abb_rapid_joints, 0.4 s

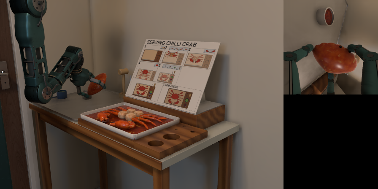R joints -33 -5 132 14 -108 31, 397 221 95, 73 36 -59, 66 -13 74, 106, tips 0 -62 153, 52 30 152, -54 31 152. Torso joints 712. Base. Camera -120 -1235 434, 47 85 -25, 87 -49 -2
MoveAbsJ [-33.4,-5.1,132.2,13.8,-108.1,30.5], vmax, fine, tool0;
g_MoveTo 106.3;
Set_thumb [0.0,-61.6,152.7];
Set_index [52.1,30.1,152.4];
Set_middle [-54.1,31.3,152.1];
Set_torso [711.6];
Set_base [0.0,0.0,0.0];

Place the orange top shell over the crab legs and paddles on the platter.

MoveAbsJ [-30.7,-11.2,136.3,5.2,-108.8,9.9], vmax, fine, tool0;
g_MoveTo 91.5;
Set_thumb [0.0,-54.4,152.7];
Set_index [38.1,24.1,152.5];
Set_middle [-37.1,24.3,152.1];
